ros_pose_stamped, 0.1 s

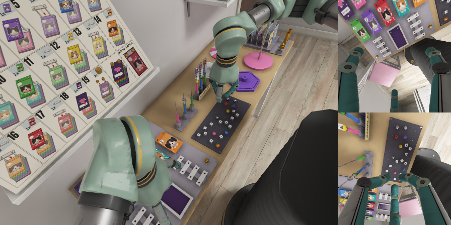R 462 -141 183, 0 0 -100, -95 30 0, 21, tips 0 -18 146, 16 10 147, -16 9 146. L 420 270 257, 0 0 -100, 0 -100 0, 142, tips 0 82 147, 71 -41 147, -71 -41 147. Camera 282 303 699, 45 -42 -79, -79 -59 -14
right_pose: {position: {x: 0.4623, y: -0.1414, z: 0.1828}, orientation: {x: -0.593, y: 0.805, z: -0.002, w: 0.001}}
right_gripper: {position: 0.0214}
right_thumb: {thumb_x: 0.0000, thumb_y: -0.0184, thumb_z: 0.1464}
right_index: {index_x: 0.0162, index_y: 0.0098, index_z: 0.1472}
right_middle: {middle_x: -0.0162, middle_y: 0.0095, middle_z: 0.1462}
left_pose: {position: {x: 0.4201, y: 0.2698, z: 0.2572}, orientation: {x: 1.000, y: 0.000, z: -0.001, w: 0.000}}
left_gripper: {position: 0.1421}
left_thumb: {thumb_x: 0.0000, thumb_y: 0.0820, thumb_z: 0.1466}
left_index: {index_x: 0.0711, index_y: -0.0410, index_z: 0.1465}
left_middle: {middle_x: -0.0711, middle_y: -0.0410, middle_z: 0.1465}

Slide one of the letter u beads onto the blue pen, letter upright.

right_pose: {position: {x: 0.4331, y: -0.1526, z: 0.1228}, orientation: {x: -0.546, y: 0.838, z: 0.001, w: -0.002}}
right_gripper: {position: 0.0212}
right_thumb: {thumb_x: 0.0000, thumb_y: -0.0179, thumb_z: 0.1464}
right_index: {index_x: 0.0163, index_y: 0.0098, index_z: 0.1471}
right_middle: {middle_x: -0.0163, middle_y: 0.0096, middle_z: 0.1462}
left_pose: {position: {x: 0.4203, y: 0.2697, z: 0.2571}, orientation: {x: 1.000, y: 0.000, z: -0.001, w: 0.000}}
